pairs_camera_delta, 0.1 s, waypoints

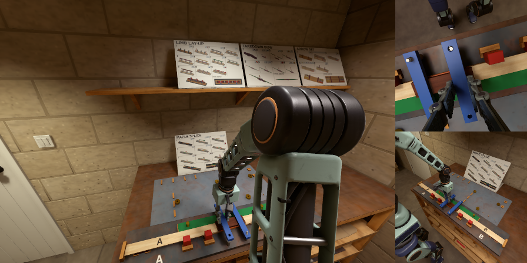R 116 394 604, 0 92 38, -97 9 -22, 25. Base. Camera 690, 0 -92 -39

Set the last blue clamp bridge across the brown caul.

position x=+0 y=+2 z=+1 rotation rx=+0.0 ry=+0.5 rz=+0.6 grip=-11 | base forward=+0 left=+0 turn_left=+0.0
